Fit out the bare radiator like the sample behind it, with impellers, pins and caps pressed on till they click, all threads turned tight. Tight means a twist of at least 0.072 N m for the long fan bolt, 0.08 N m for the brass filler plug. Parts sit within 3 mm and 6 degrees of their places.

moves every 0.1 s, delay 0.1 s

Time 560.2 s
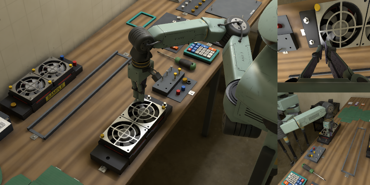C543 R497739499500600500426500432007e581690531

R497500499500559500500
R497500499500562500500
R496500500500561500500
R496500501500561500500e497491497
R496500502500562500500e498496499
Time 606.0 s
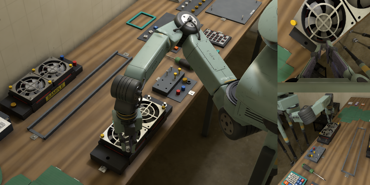C543 R486739440500600500591500541013e531683518

R498501497500438500500e486527500
R499501497500438500500
R499500497500439501500e494508498
R500500497500438501500
R500500497501439500500e498495498
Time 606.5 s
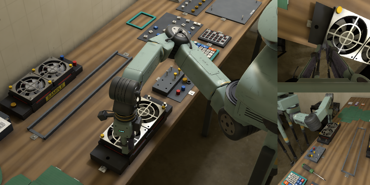C543 R486739439500600500514500599013e527692518

R501500497501437500500
R502499497500438500500e499497498
R503500497500438500500e500500500
R502500498500439500500e501496500
R503500499500439500500e500501500
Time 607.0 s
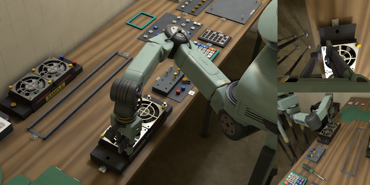C543 R486739437500600500411500546013e526691517

R504500500500439500500e502500501
R504500501500438500500e501502500
R503500501500439500500e503498501
R503500502500438499500e502501502
R502500503500438500500e503499501
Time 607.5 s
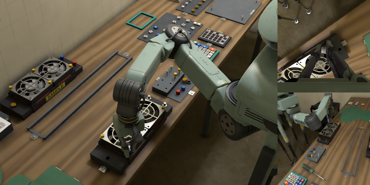C543 R488739437500600500419500441013e527691518

R501500503500437500500e502503502
R501500503500438500500e503499501
R501500502500452500486e503497501
R500500502500476500500
hold
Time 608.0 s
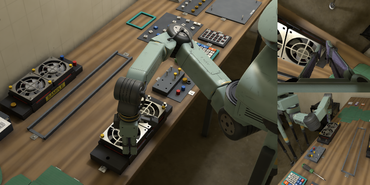C543 R489738439500600500504500400012e528691519

R500501500500499500500
hold
hold
hold
hold
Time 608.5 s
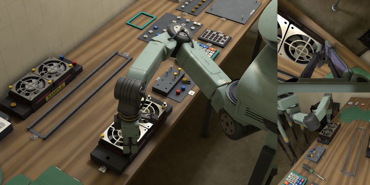C543 R489738439500600500507500400007e528691519

R500500499501514500500
R500500498500537500500
R499500497500555500500
R499500497500561500500
R498500497500561500500e505480495
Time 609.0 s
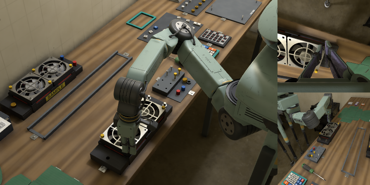C543 R489739438500600500452500412007e530683518

R497500498500562500500e502488496
R497500498500562500500e498498498
R497500499500561500500e499497498
R497500500500562500500e498500499
R497500501500562500500e500498499
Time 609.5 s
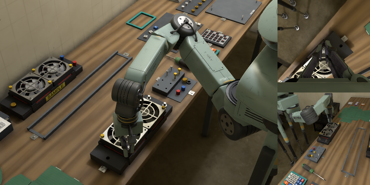C543 R487739437500600500400500505007e530680516

R497500501500561500500e499501500
R497500502500561500500e500502501
R498500502500561500500e500502501
R498500503500562500500e502499501
R499500503500561500500e503498501
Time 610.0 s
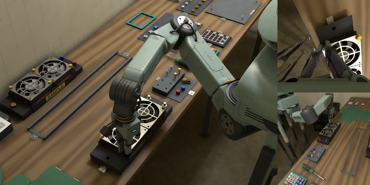C543 R486739438500600500461500592007e531680516

R500500503500562500500e502502502
R501500503500562500500e504499502
R501500503500561500500e503500502
R502500503500562500500e504497501
R503500502500562500500e502502502
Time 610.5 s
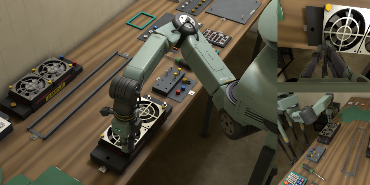C543 R486739440500600500565500576007e532679517

R503500501500562500500e504496500
R503500501500561500500
R503500500500549500500
R501500500500524500500
R500500500500507500500
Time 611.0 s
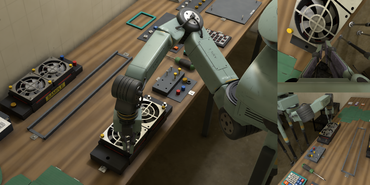C543 R487739440500600500599500487007e536673516

hold
hold
R500500500500500500510
R500500500500500500506
hold
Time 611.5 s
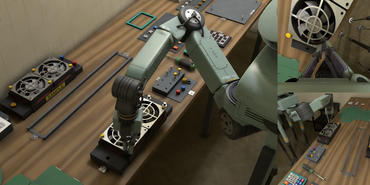C543 R487739440500600500599500485011e536673516

hold
R499500500500486500500
R498500500500463500500e490520504
R497500499500445500500
R497501499500439500500
